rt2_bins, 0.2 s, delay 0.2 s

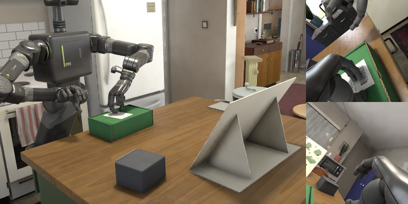R 383 -272 153, 83 -31 -47, 44 -17 88, 55, tips 15 12 124, 24 81 126, 6 82 126, -10 40 66, -21 39 59. L 438 -102 88, 5 -4 -100, 4 100 -4, 26, tips 15 -26 124, 23 -67 125, 6 -67 125, -10 -40 66, -21 -39 60. Base. Camera 1352 -1159 521, -54 79 -28, 83 55 -4

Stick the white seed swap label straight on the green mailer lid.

0 128 128 128 128 128 128 110 128 128 128 128 128 128 128 128 128 128 128 128 128 128 128 128 128 140 128 128 128 188 128 128 128 128 128 128 128 128 128 128 128 128 128 128 128 128 128 128
